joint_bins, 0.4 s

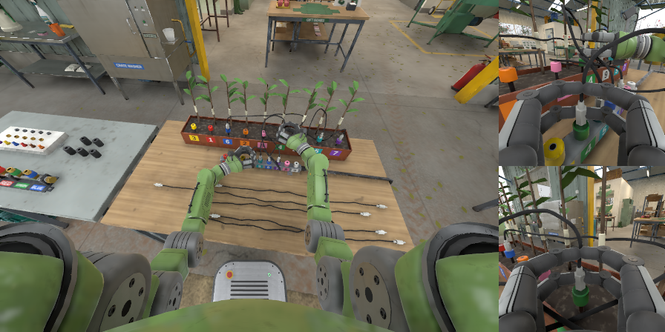R joints 11 5 28 58 102 -45 12, 735 -167 963, 89 46 3, 46 -89 -1, 0, tips 18 -8 131, 18 5 133, -18 8 130, -18 -14 130. L joints -2 -2 31 52 115 -62 4, 624 -21 895, 58 -81 2, -81 -58 -1, 0, tips 18 7 130, 18 -6 130, -18 -12 129, -18 11 127. Torso joints 686. Base. Head 0 55. Camera 99 0 1523, 58 0 -82, 0 -100 0

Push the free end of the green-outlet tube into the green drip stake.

128 129 126 127 130 128 126 1 128 128 128 128 128 128 128 128 128 128 128 128 128 129 127 127 129 128 126 0 128 128 128 128 128 128 128 128 128 128 128 128 128 128 128 128 128 128
